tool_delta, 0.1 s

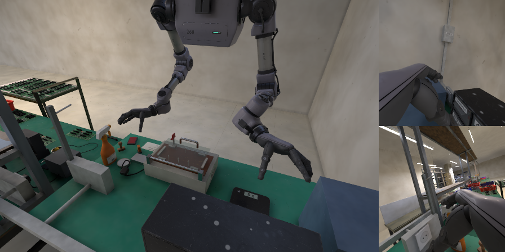R -306 500 841, -36 51 -78, -92 -35 19, 96, tips 15 -12 123, 26 105 124, 5 106 125, -16 106 122, -40 102 103. L 267 389 380, -8 61 -79, -86 35 37, 96, tips 15 12 123, 26 -105 124, 5 -106 125, -16 -106 122, -40 -102 103. Base. Camera 743, 0 51 86, 100 -1 0

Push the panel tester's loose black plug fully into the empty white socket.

R480502509493475503500i500500500m500500500r500500500 L500500500 B500500500
